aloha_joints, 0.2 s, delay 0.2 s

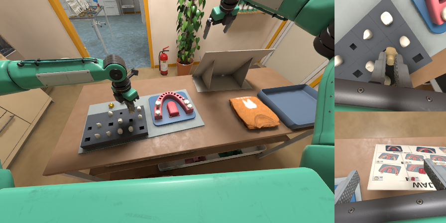R joints 116 31 -108 59 -82 76 11, 821 -308 341, 42 -4 -91, 23 -96 15, 110. L joints 100 42 -99 117 95 -84 36, 500 152 131, 0 -1 -100, -62 -78 0, 14. Torso joints 525. Base. Camera 131 -5 549, 62 -4 -78, -6 -100 0
[1.746, 0.731, -1.734, 2.044, 1.663, -1.464, 0.629, 0.13, 2.024, 0.541, -1.885, 1.024, -1.437, 1.334, 0.197, 1.00, 0.525, 0.000, 0.000, 0.000]

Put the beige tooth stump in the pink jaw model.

[1.734, 0.485, -1.725, 1.872, 1.679, -1.446, 1.174, 0.00, 2.024, 0.543, -1.886, 1.027, -1.438, 1.332, 0.199, 1.00, 0.526, 0.000, 0.000, 0.000]
